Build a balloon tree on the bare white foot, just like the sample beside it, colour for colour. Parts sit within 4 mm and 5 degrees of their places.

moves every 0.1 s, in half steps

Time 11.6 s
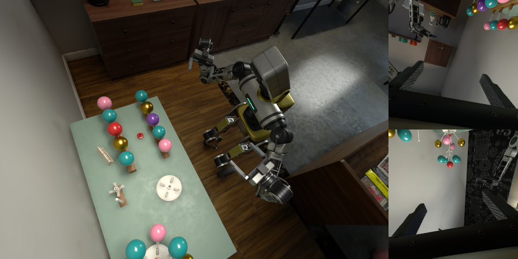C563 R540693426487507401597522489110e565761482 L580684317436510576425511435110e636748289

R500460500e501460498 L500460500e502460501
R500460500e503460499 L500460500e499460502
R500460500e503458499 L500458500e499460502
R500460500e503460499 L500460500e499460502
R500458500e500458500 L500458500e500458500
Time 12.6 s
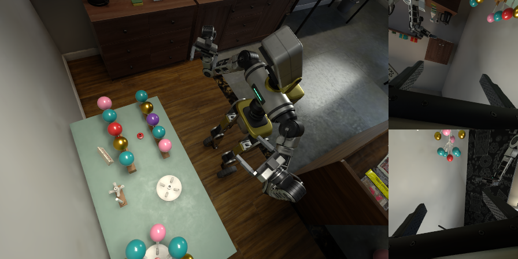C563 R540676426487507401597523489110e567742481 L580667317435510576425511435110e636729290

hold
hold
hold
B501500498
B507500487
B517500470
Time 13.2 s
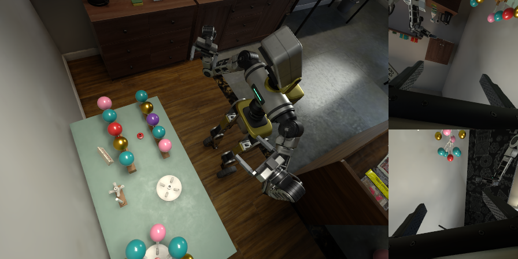C563 R540676427486507401597523488110e567742482 L579666318436510577424511436110e634729290

R496502501 B527499453
R495502503 B533498442
L495500503 B536498437
B535498438
B531498446
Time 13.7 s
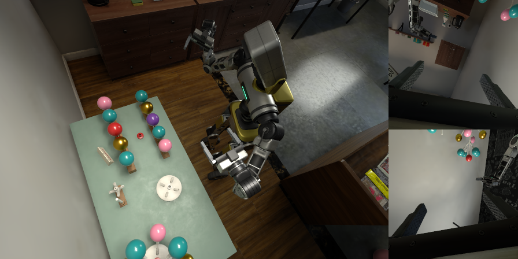C563 R530676443466507406592522468110e568742490 L545667327454510588412511453110e593729289

B523499459
B512500477
R502498498 L506498496 B506500498
R504498496 B513500519
B527501537
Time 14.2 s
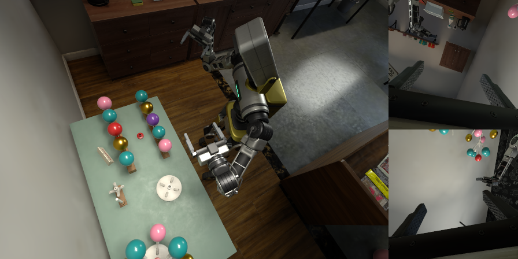C563 R525676447461507408590523463110e565742492 L534666331459510591410510458110e579729289

R490502495 L492504497 B541502551
B549502561
B551503563
L502500498 B546503558
B537502547
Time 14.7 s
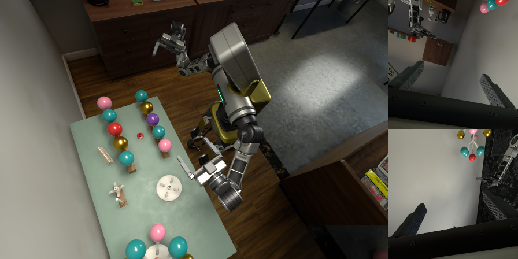C563 R492676422481507402596522483110e523742475 L525667311441510580421511440110e579729280

B524500530
L503498505 B509500512
R504500506
hold
hold
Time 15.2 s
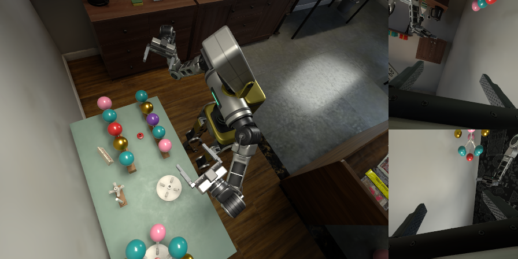C563 R486676415486507401597523488110e513742470 L525666306437510577424511436110e580729278

hold
hold
hold
E501503
E510519
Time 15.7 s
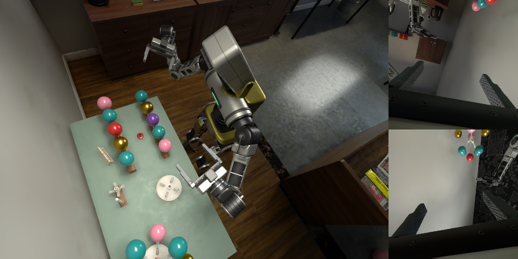C563 R486676415486507401597523488110e513742470 L524667305436510577424511436110e580729278

E522541
E530557
E528553
hold
hold
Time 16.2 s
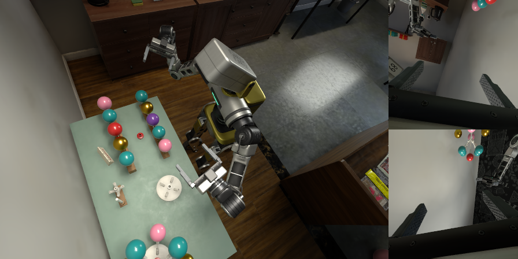C563 R486676415486507401597522488110e513742470 L524667305436510577424511436110e580729278

hold
hold
hold
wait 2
R502506528496498487500 L506496514508514497500
R504512558493496474500 L515490528517526497500
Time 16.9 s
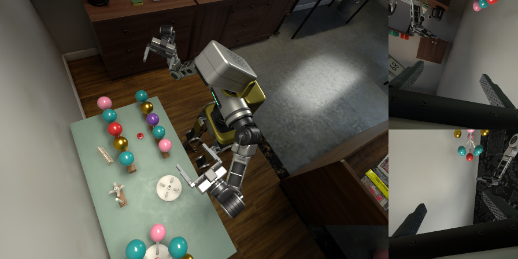C563 R486677417487506401597519488110e514742470 L525666306439508579422513439110e579729278

R508514576490496468500 L519484532520532497500
R514512579489496469500 L521480529522532496500
R522510581489494469500 L522476523522530496500
R530508583487492469500e541504530 L522474518524528497500
R537502586486490470500e552500540 L521468515526528498500
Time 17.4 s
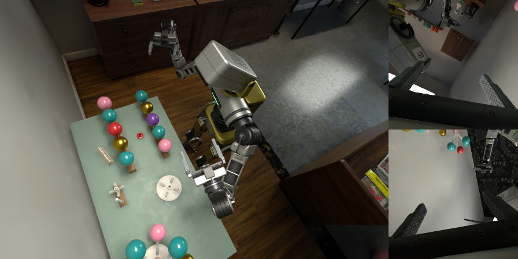C563 R490680438493499400599489493110e523745476 L530661313464492593409525467110e573731281

R543494587484490474500e544494536 L523466512527528496500
R548482585483488476500 L521462506527526496500
R552472578483484476500 L521460502529524497500
R549452563485482477500 L520456497530524495500
R542434546485480477500 L520454492530522493500
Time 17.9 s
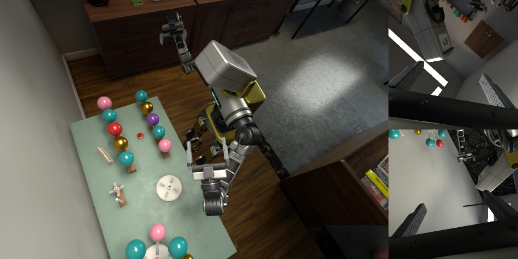C563 R503674459503484401594466508110e531741485 L536650315486468594406534497110e567733285

R528418521485478477500 L518452487532520494500
R513410497485478477500 L515450483532520494500
R497406476488480476500 L513448480533518492500
R483410462488482476500 L512448477532518490500
R475416451486484475500 L509448473532516490500
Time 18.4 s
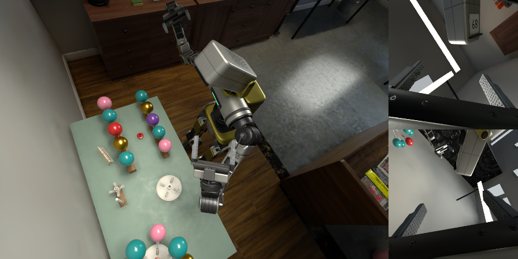C563 R505651458516471406581449529110e526730494 L540637310499443582410537525110e562733288

R468422443487488473500 L506450471533516488500e483502511
R461430435488492471500 L503450468534514486500
R456436433486494470500 L502450465534512486500
R451446433484498469500 L500452464532512485500
R449456433484502469500 L496454464531510482500
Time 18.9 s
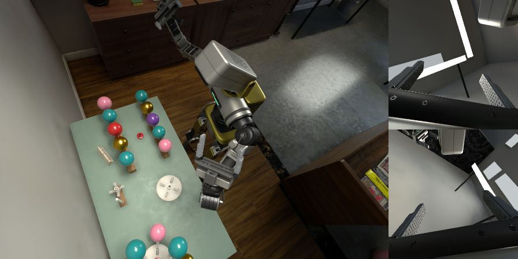C563 R495632442514455412562434543110e521720499 L541623301499421561420537547110e560733289

R446468439484506469500 L491458464532510481500
R443476444487508469500 L488462462532508481500
R442486450487510469500 L485466463531508478500
R443492457486512470500 L485468463530506477500
R444500465486512470500 L482474464530504477500
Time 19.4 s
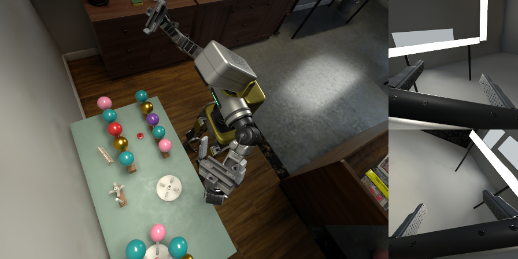C563 R480626428494443418545425549110e519714501 L538613292486408536431535564110e565732285

R443504471488514471500 L480478465529504474500
R442510477488516471500 L477484466527502473500
R443516484489516472500 L478490469525500472500
R445522490489516472500 L477498470526500471500
R445524494489518472500 L476502472526498471500
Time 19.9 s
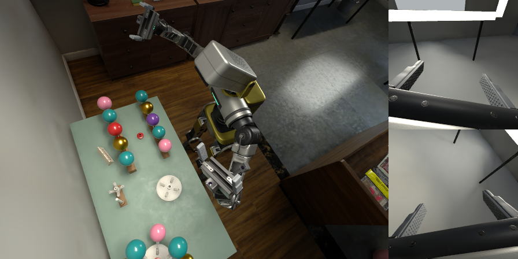C563 R465629422468439427532421552110e519710503 L532609283463408513441534573110e581726275

R447528498492518471500 L476508472524496470500
R447532502492518471500 L477516470523494469500
R449536508492518471500 L479522471520494470500
R451540509492518471500 L480528474520492470500
R452544511492518471500 L481534475519490467500
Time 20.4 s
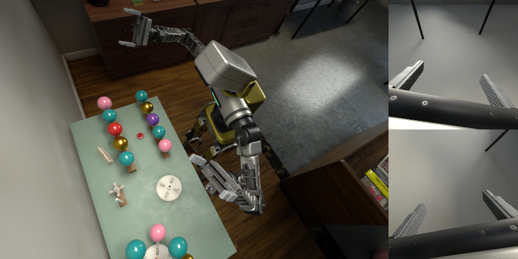C563 R451638423441446440519418554110e521705506 L526614275439421493447534578110e604714269

R454546515494518472500 L483538476517490466500
R458550517494518472500 L484542474516490468500
R460552518495518470500 L487548473516488468500
R462556521495516470500 L489554472515488467500
R466558523497516471500 L493558474514488464500
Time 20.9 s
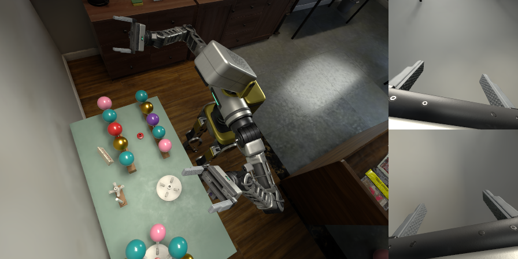C563 R440652428420462453506418557110e523700508 L522626268420445475450538578110e619705270

R470560523498516470500 L496560473514488464500
R473562522498516470500 L498564472513488466500
R477564524498516470500 L502566470513488466500
R480566526498514470500 L506568471513488466500
R485568526498514470500 L509572473513490466500
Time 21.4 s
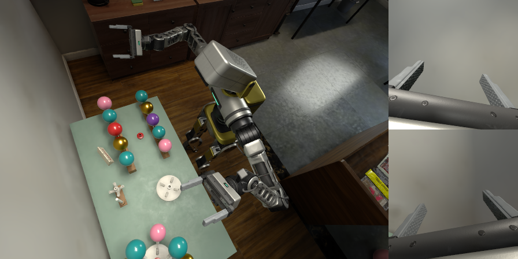C563 R433669434407485466491420559110e524699508 L523643261411476461454544577110e624705273

R487570525497514467500 L511574474511492465500e519502512
R492570525497512467500 L514574473512492463500
R496568525498510468500 L515576474512492463500
R499570524498510468500 L518578478512494463500
R502572523497510467500 L520580479512496463500
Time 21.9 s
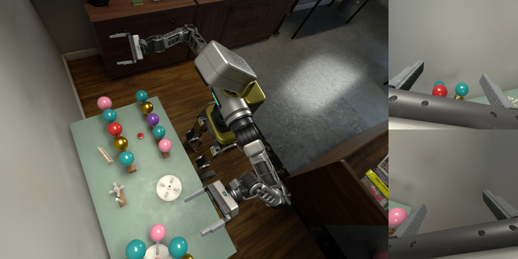C563 R431688441404513477475426563110e526700509 L526664254412511454465549579110e628707276

R506572523497508467500 L524580479512498463500
R512570524497508467500 L526580480512500463500
R518570523497506467500e513506502 L529580483512502463500e516502513
R520568519497506467500 L530584486514504464500e516500513
R524568519495504466500 L531584489515508465500e514502512
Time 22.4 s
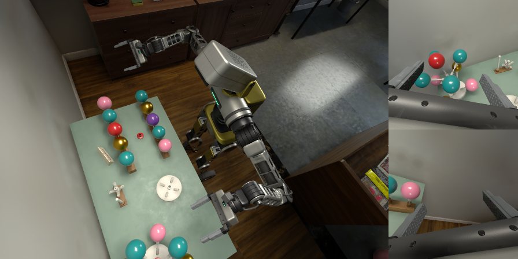C563 R435707447411541482458439567110e529703509 L534686250421544458483549585110e632708279

R527564518494504468500 L532584490515510467500e514504512
R532564516492502467500 L535584493516512468500e514504512
R533558515493502470500 L534576495517512471500e513500509
R521536508497502480500 L521548497511508483500
hold
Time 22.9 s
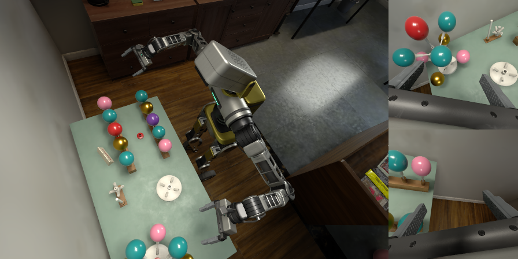C563 R442722451424562481446456571110e533707509 L542705248432568473503539592110e635709282

L500502500499500497500
hold
L500498500500500500500
R500500500
R504504502499500497500 L503506499501500498500
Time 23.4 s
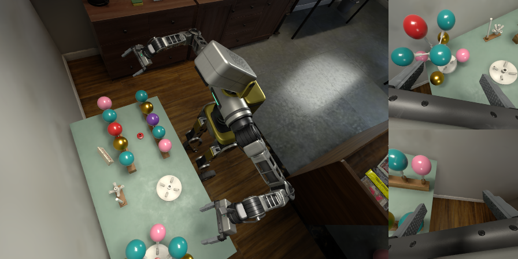C563 R442722451424563481445456571110e533707509 L542705248432568473503539592110e635709282

R517524506496500487500 L518536500508506488500
R533544510493498474500 L533568501517514480500
R546550512489498469500 L541584503523520478500
R548548511487498469500 L546586506526522480500
R551546510487498469500 L549586509527520482500
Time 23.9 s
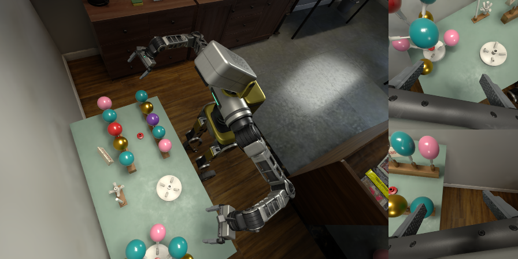C563 R451732453440576475437474573110e539712509 L550722248442581493521523595110e638711284

R551542510484498469500 L551588510527520487500e506524519
R554540509484496469500 L550582512527518491500e503528520
R552534508485496472500 L546570512523516494500
R533520506490498484500 L528540507515508497500
L510514503505502498500
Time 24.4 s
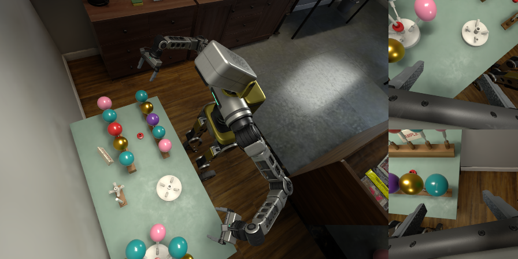C563 R463741455460584463432499573110e546717508 L562741251449584519536500593110e639716289

R500500500
hold
L496502503500500500460
L485510517502502501460
L472520533503506504460
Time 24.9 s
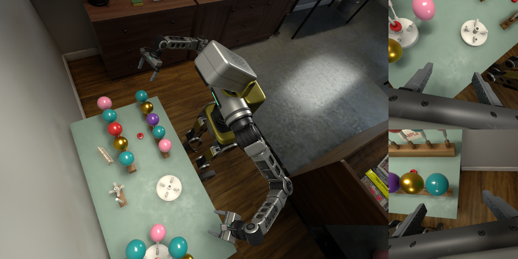C563 R463741455460584463432499573110e546717508 L561742253449584520536500593070e639716289

L464528544504506505466
L459534553506506505500
L454536564505508507500
L449540573505508507500
L447542581507508508500e497516510
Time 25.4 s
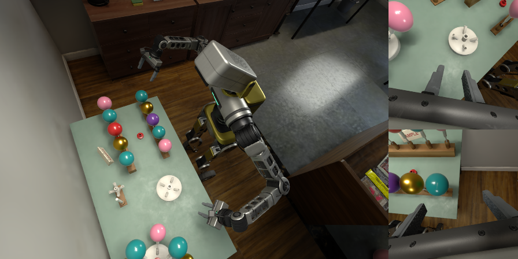C563 R463741455460584463432499573110e546717508 L549751268446580528543497590036e638721291

L446542585506508510500e495516509
L447538587506506510500e493520510
L450538589506506510500e490524511
L452536590506506510500e489528512
L454534591507506513500e486530513
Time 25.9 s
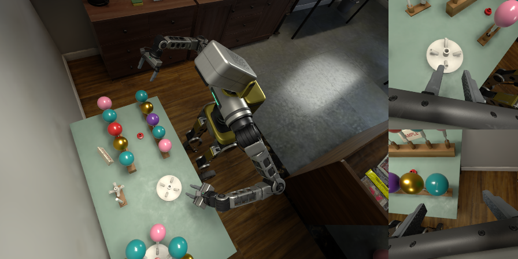C563 R463741455460584463432499573110e546717508 L535762292442573536548496587036e636726294

L455532594507504513500e484534519
L456532594505502512500
L457528597505502512500
L459526598505502512500
L462526597505502512500
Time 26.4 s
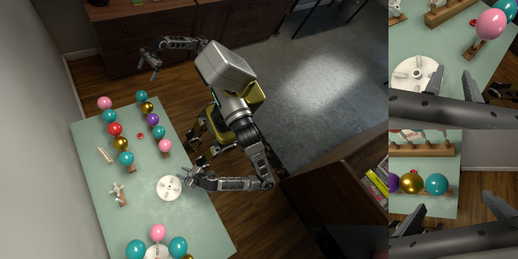C563 R463741455460584463432499573110e546717508 L523770318435564541551497586036e631737301

L462524597505500512500e478552561
L462524597505500512500e475552570
L459522594505500512500e474546572
L458524582505498512500
L460524565504498509500
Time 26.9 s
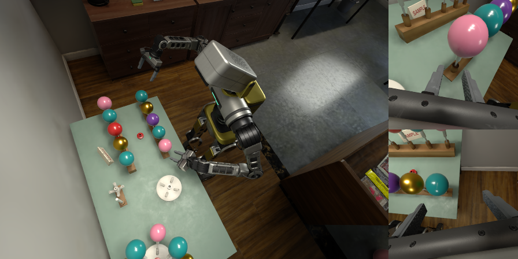C563 R463741455460584463432499573110e546717508 L512777343428554544551499586036e624749318

L475516536502500505500
hold
hold
hold
hold
L500502500
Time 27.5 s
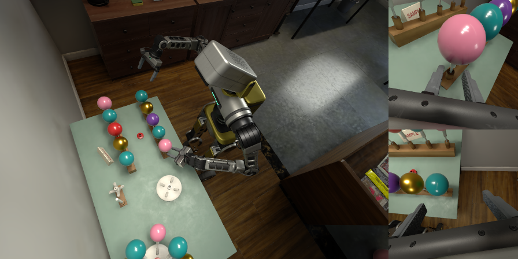C563 R463741455460584463432499573110e546717508 L509779347427552544551499586036e621751321

L491508504
L475520514
L464526522
L464526522
L472520515
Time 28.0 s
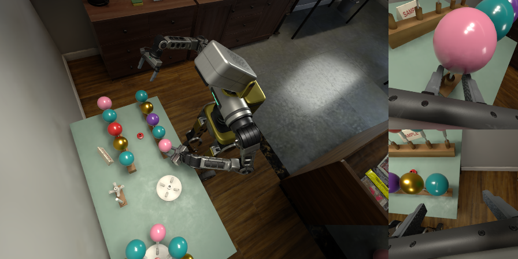C563 R463741455460584463432499573110e546717508 L503784351427552544551499586036e615754324

L481514511
L489508508
hold
hold
hold
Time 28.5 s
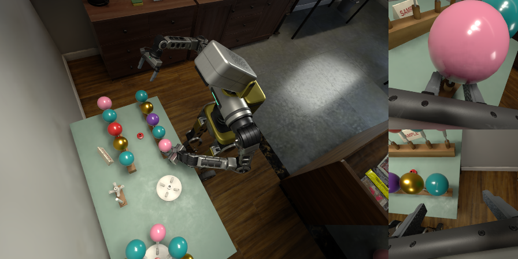C563 R463741455460584463432499573110e546717508 L500786353427552544551499586036e612756326

L500500500501500498464
hold
hold
hold
hold
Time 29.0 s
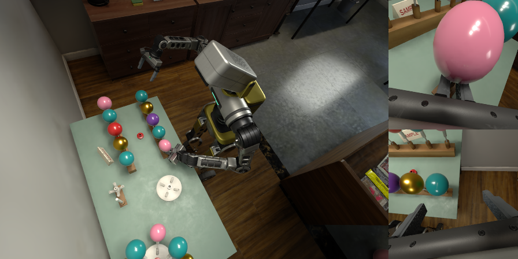C563 R463741455460584463432499573110e546717508 L500786353427553544551499586011e612756326

hold
hold
L500484500
L500468500
L501458498
L502454496500498500500e503502508
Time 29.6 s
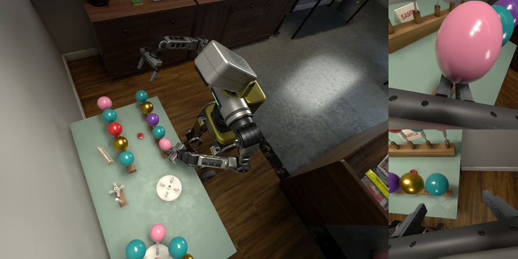C563 R463741455460584463432499573110e546717508 L500780353427553544551498586010e612756326

L513454488506496501500e512498506
L523460478513492500500e529490497
L535472457521488499500e544480480
L543482439525486499500e556472470
L543488421529484497500e554468460
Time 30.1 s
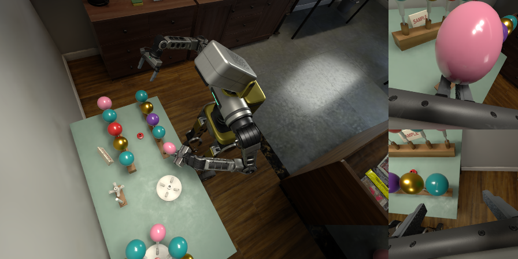C563 R463741455460584463432499573110e546717508 L507771344424547545544486589010e621752323

L538492407530484495500e544468457
L529498400530484493500
L517500396530484490500
L507500394529484488500
L499500392525486486500
